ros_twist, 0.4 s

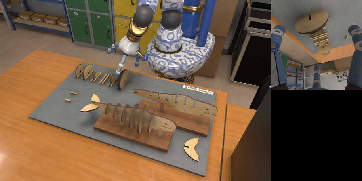R 424 -64 141, 10 -39 -91, 77 -55 32, 142, tips 0 -82 146, 71 41 146, -71 41 146. Base. Camera 1045 424 686, -62 -41 -67, -55 84 -1

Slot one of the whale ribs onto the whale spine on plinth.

twist: {linear: {x: -0.001, y: 0.004, z: -0.026}, angular: {x: -0.10, y: 0.26, z: 0.54}}
gripper: {position: 0.142}
thumb: {thumb_x: 0.000, thumb_y: 0.000, thumb_z: 0.000}
index: {index_x: 0.000, index_y: 0.000, index_z: 0.000}
middle: {middle_x: 0.000, middle_y: 0.000, middle_z: 0.000}
cmd_vel: {linear: {x: 0.000, y: 0.000}, angular: {z: 0.000}}
